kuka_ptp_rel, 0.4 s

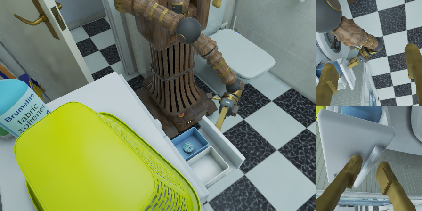R joints 87 -18 11 46 79 84 -131, 633 -212 11, 48 -86 -17, -8 15 -99, 23. L joints 138 -2 71 63 140 97 -120, 428 -44 380, 0 0 -100, 0 100 0, 100. Torso joints 250. Camera 865 -547 697, -54 25 -80, 52 85 -9

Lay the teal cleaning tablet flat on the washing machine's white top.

R: PTP_REL {A1 0.92, A2 -0.56, A3 1.77, A4 -0.63, A5 1.47, A6 -0.10, A7 -0.98}
R: GRIP(30.3)
